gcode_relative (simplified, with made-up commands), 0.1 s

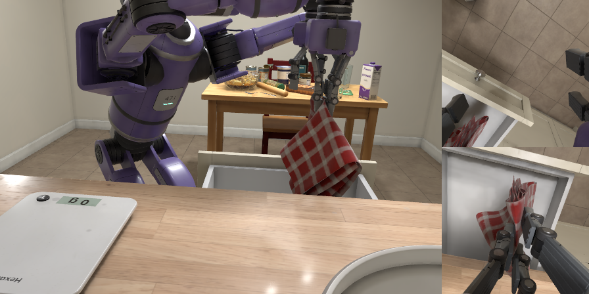R 663 7 1026, 0 -1 -100, 71 70 -1, 5. L 484 197 1016, 0 0 -100, 0 100 0, 128. Camera 1119 -637 1191, -73 60 -33, 63 77 3

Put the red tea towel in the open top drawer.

T1 G91 G1 X-0.5 Y0.0 Z-23.3 A0.7 B-0.7 C0.4 S0.0
T2 G91 G1 X0.0 Y-0.1 Z0.0
